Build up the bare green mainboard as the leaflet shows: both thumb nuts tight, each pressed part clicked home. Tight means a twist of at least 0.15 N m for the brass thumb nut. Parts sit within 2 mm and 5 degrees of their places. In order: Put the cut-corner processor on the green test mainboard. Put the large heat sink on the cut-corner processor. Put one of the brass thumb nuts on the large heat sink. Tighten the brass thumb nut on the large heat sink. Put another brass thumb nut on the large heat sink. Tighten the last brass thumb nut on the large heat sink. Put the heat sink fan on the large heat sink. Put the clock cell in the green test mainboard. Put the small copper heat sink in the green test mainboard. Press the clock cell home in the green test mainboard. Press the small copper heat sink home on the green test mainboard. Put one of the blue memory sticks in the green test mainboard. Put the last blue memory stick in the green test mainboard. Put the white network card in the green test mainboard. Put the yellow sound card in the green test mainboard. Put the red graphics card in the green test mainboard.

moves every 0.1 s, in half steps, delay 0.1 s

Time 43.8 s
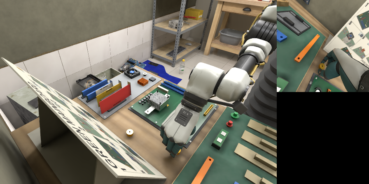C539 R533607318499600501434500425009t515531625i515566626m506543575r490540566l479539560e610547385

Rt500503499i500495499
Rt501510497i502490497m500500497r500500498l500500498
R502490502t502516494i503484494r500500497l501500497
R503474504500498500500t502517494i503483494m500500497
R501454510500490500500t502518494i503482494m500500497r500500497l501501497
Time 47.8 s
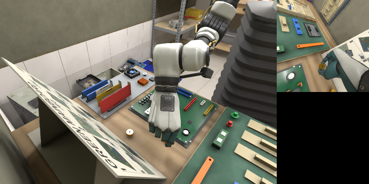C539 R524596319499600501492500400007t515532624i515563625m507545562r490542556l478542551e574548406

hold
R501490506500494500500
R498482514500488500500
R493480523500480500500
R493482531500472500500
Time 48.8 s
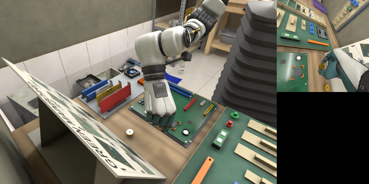C539 R520592331499600500530501405007t515532624i515563625m507545562r490542556l478542551e562543414

R488494544500458500500
R486496544500458500500
R488498544500460500500
R488500544500458498500
R489500546500458500500
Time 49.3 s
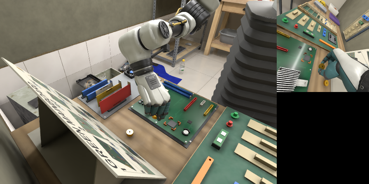C539 R517592342499600500563500422007t515532624i515563625m507545562r490542556l478542551e556538416

R488502544500458500500
R488502544500460500500
R490504540502464500500
R491506536502468500500
R492508529502474502500
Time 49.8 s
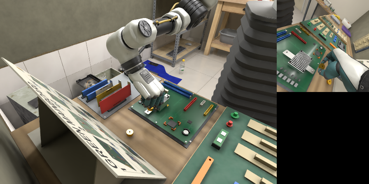C539 R514594351499600500582500443007t515532624i515563625m507545562r490542556l478542551e552534413

R496508525500478500500
R499510518500484500500
R500510512500488500500
hold
hold
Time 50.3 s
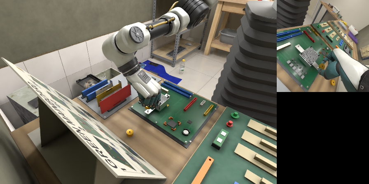C539 R513597355499600500589500454007t515532624i515563625m507545562r490542556l478542551e552532409

R504496501
hold
hold
R502496502
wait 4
R504498501498500502500
R505502503497500505500
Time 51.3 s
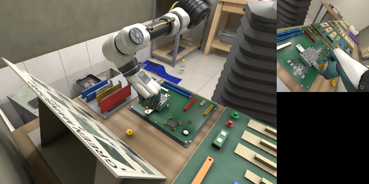C539 R513597355499600499589501454007t515532624i515563625m507545562r490542556l478542551e552533409

R505506503
R502506502
R502506500498500500500
R502504500
R504506501
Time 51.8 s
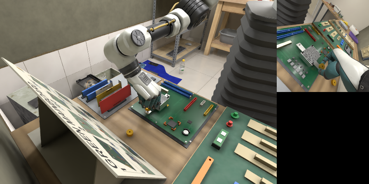C539 R513599355497600498589501454007t515532624i515563625m507545562r490542556l478542551e552533410

R504506501
hold
R502498502
hold
hold
R502496502502506498500t502517494i503484495r500501500
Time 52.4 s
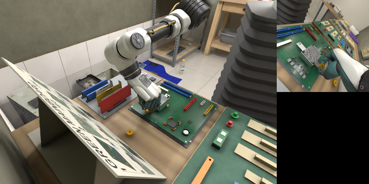C539 R513601355498600498589501454007t515532624i515563625m507545562r490542556l478542551e553533409

R500496502505514495500
R500496502505524495500t502516495i502485495
R502496502502534500500
R502496502500546502500i502485495
R502496502500558502500
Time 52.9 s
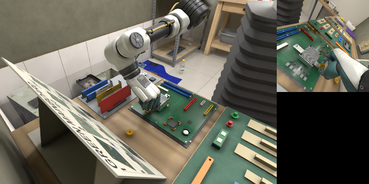C539 R513601355499600500577501436006t515533624i515564625m507545562r490543556l478542551e553535416

R500496502500578500500
R502498502500594500500
R502496502498600500500t502514496
R502496502498598502500
R502496500498594502500
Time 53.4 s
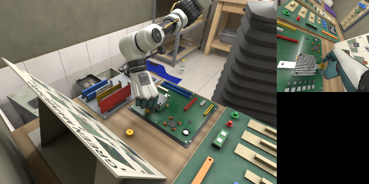C539 R513601355500600501516501401006t515534624i516565626m507545562r490543556l478542551e557540439

R502496500498594502500
R502496500498594500500
R500496500500596500500
R500496500500602500500
R500496500500608502500
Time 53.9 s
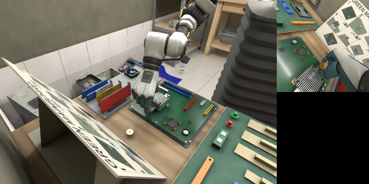C539 R513601355501600500449501414006t516533624i516564625m507545562r490543556l478542551e570549442

R500496500503614504500
R500496500503622504500
R498496502502626502500
R498496502502626502500
R498496502502626502500
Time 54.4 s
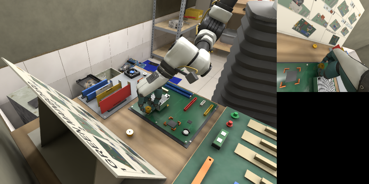C539 R513601355501600500400501502007t517532625i516563625m507545562r490543556l478542551e584556421

R500496502502626502500
R500496502502626502500t500516495i502487496
R500496502500626502500
R501496504500622502500
R501496504500618502500
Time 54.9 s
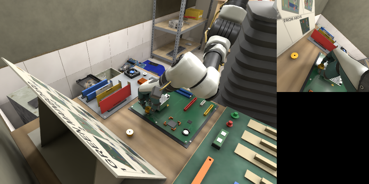C539 R513601354500600500441500581007t514532625i516562625m507545562r490543556l478542551e579545394

R501496506502588500500
R501496506502546500500
hold
R503496506t504516495
hold
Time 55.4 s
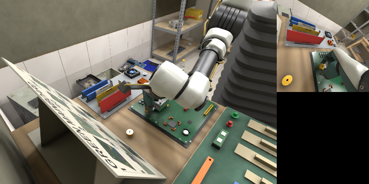C539 R513601354499600501486499599007t514532625i516562625m507545562r490543556l478542551e574536384

R501496506498500498500t503511497i501492498
Rt500503499i500498499
R501496504t499499500i500502500
Rt499497500i500504500
Rt499494499i500507500m500500501r500500501l500500501
